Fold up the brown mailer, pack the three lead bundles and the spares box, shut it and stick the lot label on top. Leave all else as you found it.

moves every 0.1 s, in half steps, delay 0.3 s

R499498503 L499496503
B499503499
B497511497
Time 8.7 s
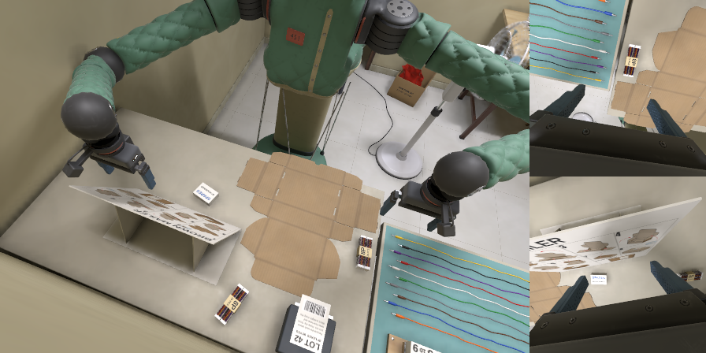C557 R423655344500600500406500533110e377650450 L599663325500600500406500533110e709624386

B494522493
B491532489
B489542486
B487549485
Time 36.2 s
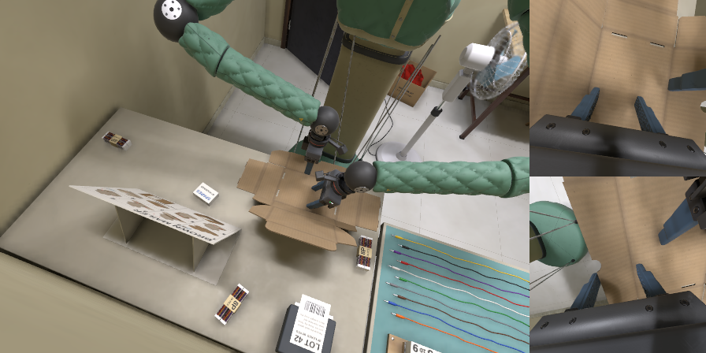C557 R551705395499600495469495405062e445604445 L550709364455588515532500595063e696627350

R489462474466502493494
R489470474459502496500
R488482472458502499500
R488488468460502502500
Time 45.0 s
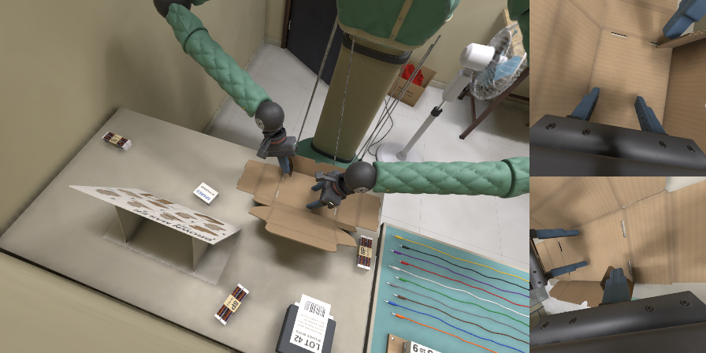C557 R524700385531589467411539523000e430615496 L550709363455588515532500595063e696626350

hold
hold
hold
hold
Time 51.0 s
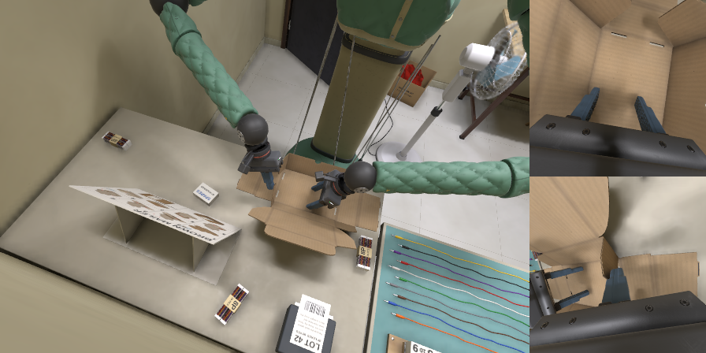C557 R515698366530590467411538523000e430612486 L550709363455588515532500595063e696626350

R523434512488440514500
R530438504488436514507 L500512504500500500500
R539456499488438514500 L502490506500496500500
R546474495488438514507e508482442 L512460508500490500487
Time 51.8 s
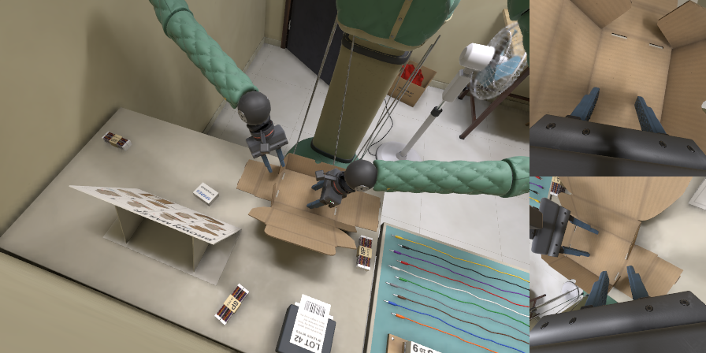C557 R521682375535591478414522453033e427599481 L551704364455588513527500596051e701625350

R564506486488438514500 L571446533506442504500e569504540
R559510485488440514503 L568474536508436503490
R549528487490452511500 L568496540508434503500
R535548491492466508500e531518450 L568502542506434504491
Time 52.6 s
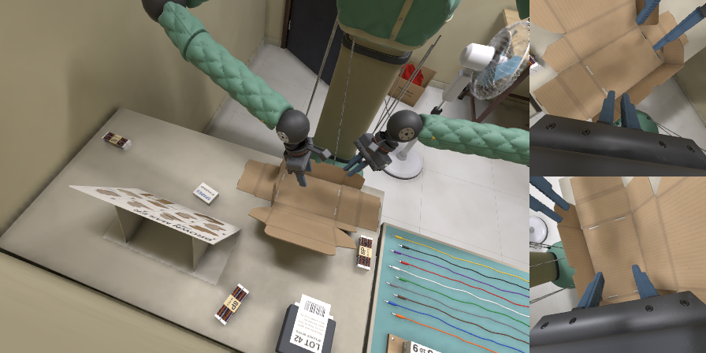C557 R544692369531595490470500405050e438602456 L581686378454586479443490582012e730630370

R501556502500500500500 L542542526505446502500
R503532501 L518572507503460501500e491546539
R500514500 L499596492503470501500e476548530
L487604486503476501500e468550527
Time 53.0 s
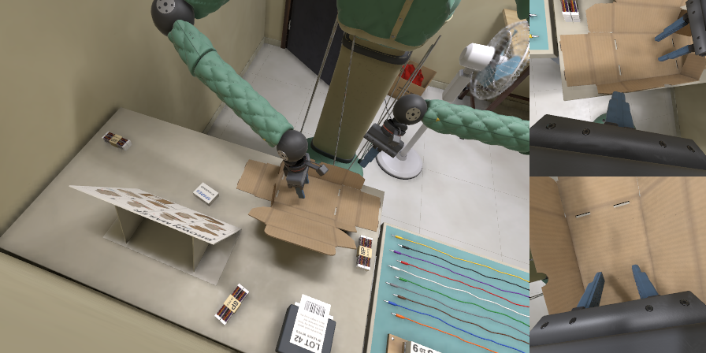C557 R544709369531595491470500405050e442611455 L593689385464587465416487553000e736638383

R499514503 L489568490500486500500e476534515
L494524496
hold
L499496503500500500500
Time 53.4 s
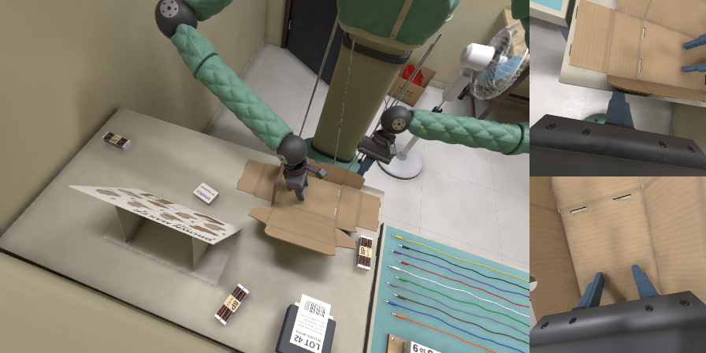C557 R544710369531595491470500404050e442611455 L593709383472587460407485533000e732647389

L499494498
L501486478503500501500
L502478455506502504500
L494476446515504509500
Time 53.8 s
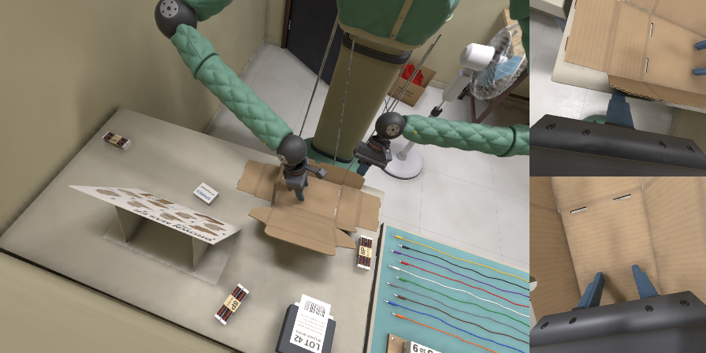C557 R544710369531595491470500404050e442611455 L593709383472587460407485533000e732647389

L483476446523506512500
L467476453526508515500
L455474461526506515500e484476459
L443478479524506516500e471490463
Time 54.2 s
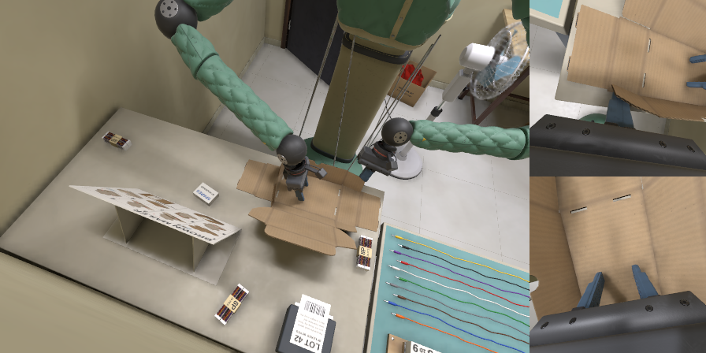C557 R544710369531594491470500404050e442611455 L591704372465589471409475534000e734640384

L435480491525506513500
L434488509525506507500
L437494521522506499500
L444502537520506496500
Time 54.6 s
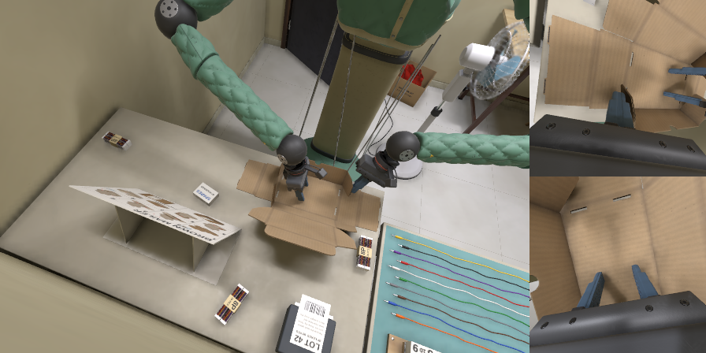C557 R544710369531595491470500404050e442611455 L581701368456589487413462532000e729638377

L455508543517504495500
L474506531511502495500
hold
L500498504
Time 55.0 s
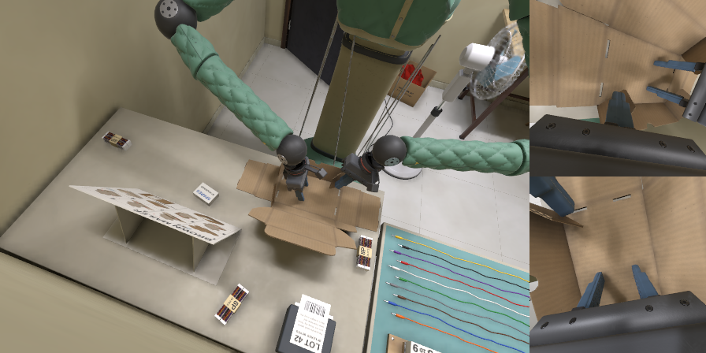C557 R544710369531594491470500404050e442611455 L568702374458591503413459529000e718643373

hold
hold
hold
hold
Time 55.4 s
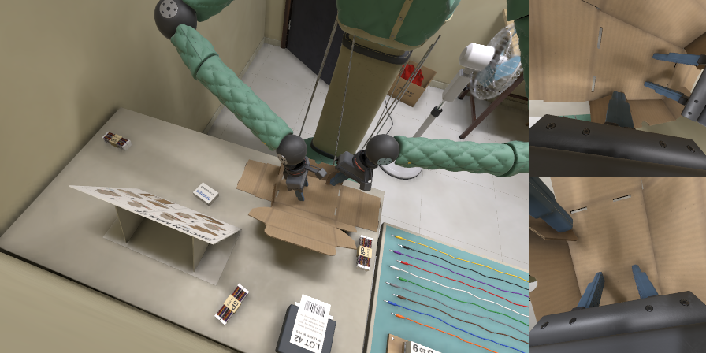C557 R544710369531594490470500404050e442611455 L568702375459591504413460529000e716644373

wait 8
L504496498498500501500
L520492481493498503500
L540488461485496505500
L557490460478496505500e556466508
L561496474476496504500e558468514
L539500490
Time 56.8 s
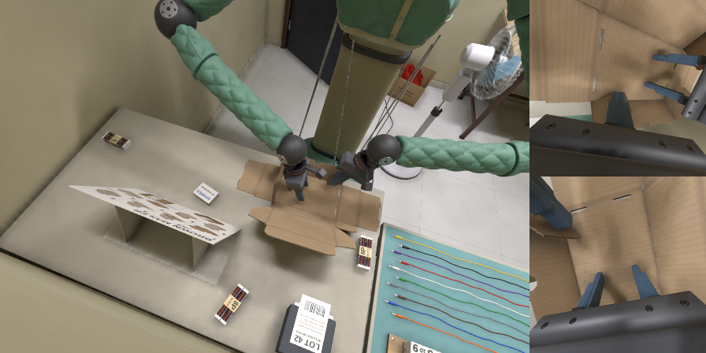C557 R544710369531594490470500404050e442611455 L572701371457590498414459530000e721642374

L516500497494498501500
hold
R499514503
hold
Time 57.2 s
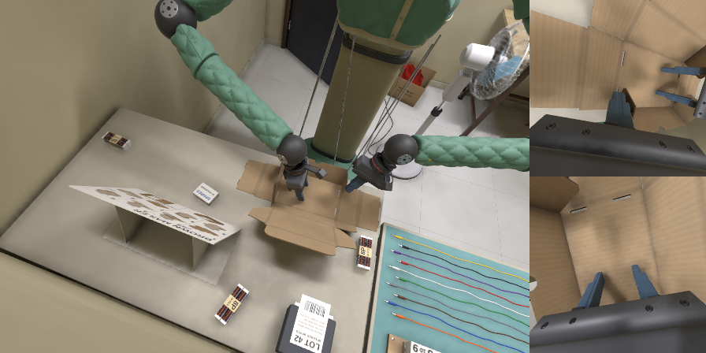C557 R544710369531595491470500404050e442611455 L580701367455589488414461533000e730637376

hold
L499498503
hold
hold
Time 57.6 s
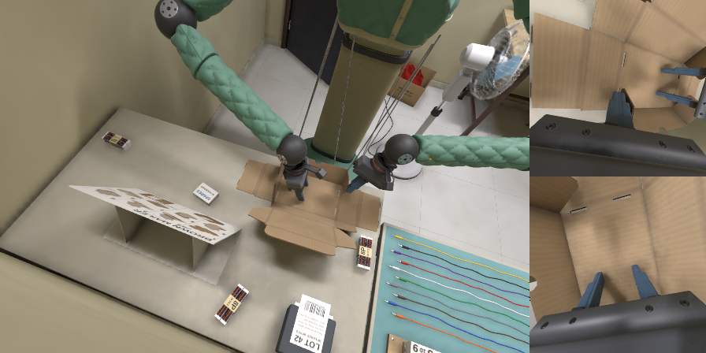C557 R544710369531595491470500404050e442611455 L580701367456589488414461533000e730637376

hold
L520494465488496492500
L538488427476492484500
L524474400471492484500
L501466391474494490500
L487470384477496492500e467488464
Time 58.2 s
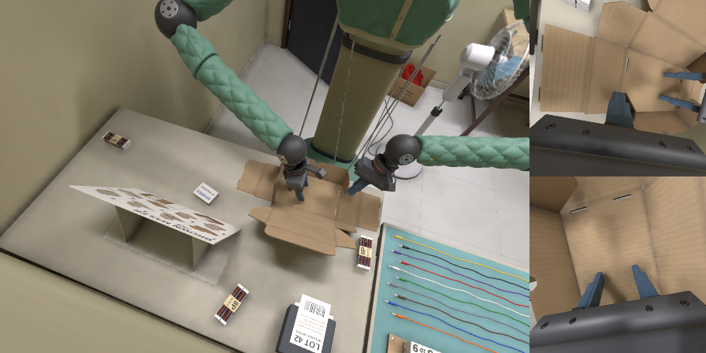C557 R544710369531595491470500404050e442611455 L585700358462590477410471533000e730636376

L488484386482496495500e468488466
L490506397e471494473
L492526416e472504481
L490540441e469514489
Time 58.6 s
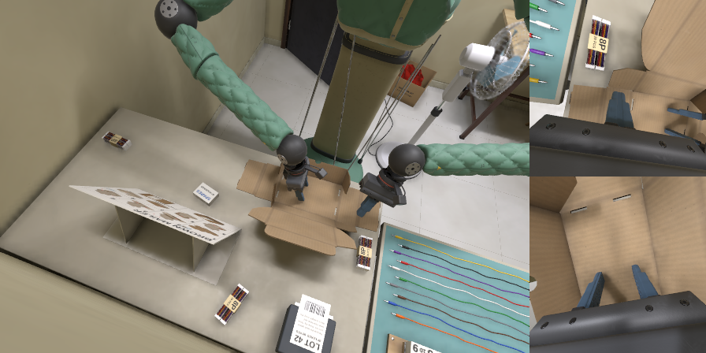C557 R544710369531595491470500404050e442611455 L583695334467587463408480534000e726633370

L485542470e470520496
L489530490
hold
L499498503
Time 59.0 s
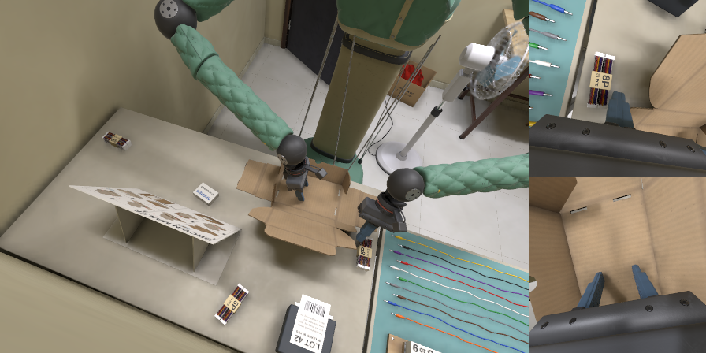C557 R544710369531595491470500404050e442611455 L581703323467587463408480534000e721634367

hold
hold
hold
L503486532502500504500
L507474560503502507500
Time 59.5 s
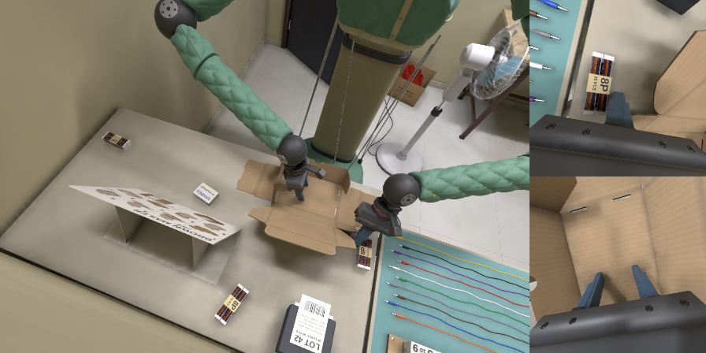C557 R544710369531595491470500404050e442611455 L580704323467587463408480534000e720635368

L504470575508504509500
L496474571517506510500
L477486573527508508500
L461498571533508505500e474504485
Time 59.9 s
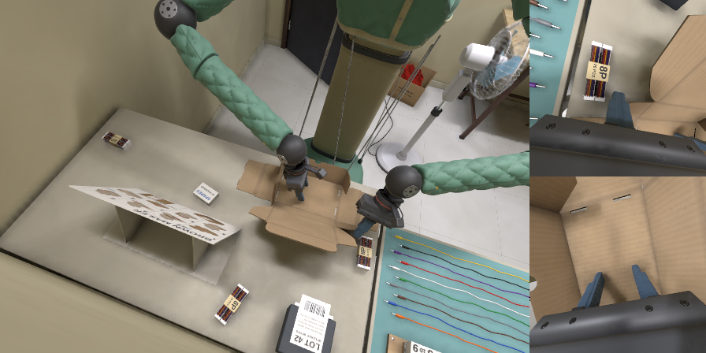C557 R544710369531595491470500404050e442611455 L582700331463586465409475534000e725634370

L451498563537508506500
L449498553535508505500
L443500535525506502500
L442502516513504499500
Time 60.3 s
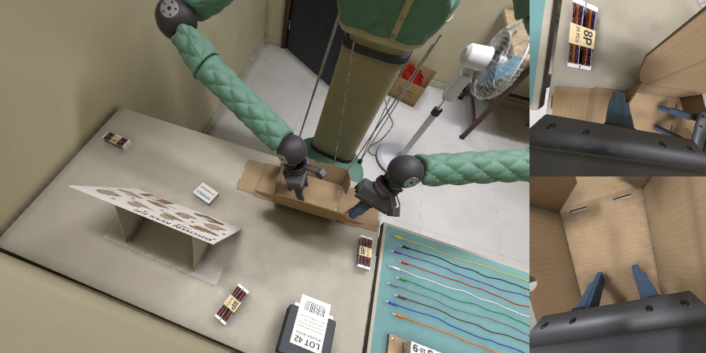C557 R544710369531595491470500404050e442611455 L575698345458590486413464532000e723634369

L439510500506502499500
L442516488
L463512490
hold
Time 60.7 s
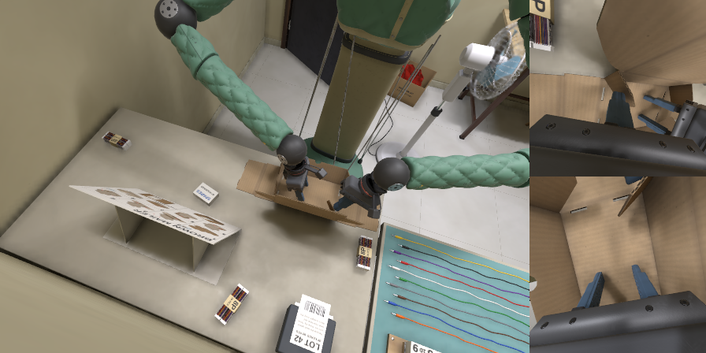C557 R544710369531595491470500404050e442611455 L564699349457590499414460530000e712639366

hold
L503498501
hold
hold
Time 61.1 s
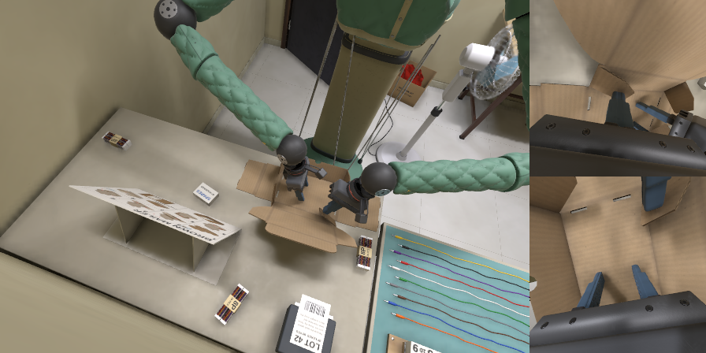C557 R544710369531594491470500404050e442611455 L559701348457590499414459530000e707641365

hold
hold
hold
hold
hold
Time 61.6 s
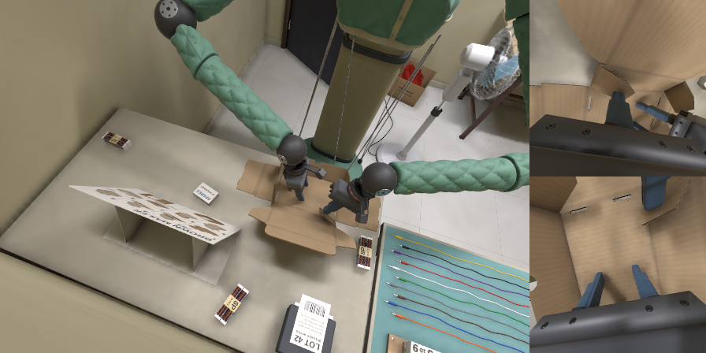C557 R544710369531594491470500404050e442611455 L559701348457590499414459530000e707641365

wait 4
L505496502
L535488511
L566478517497500499500
L576480504489498500500e568466510
L564488486483496501500
L537496484487496501500
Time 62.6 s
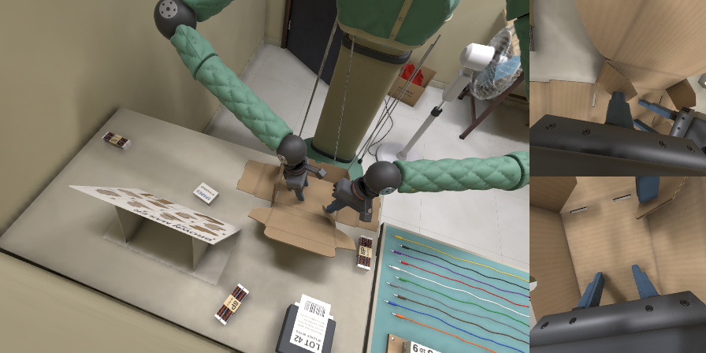C557 R544710369531594491470500404050e442611455 L566699349457590499414460530000e714638367

L513498494
L500498500
hold
hold
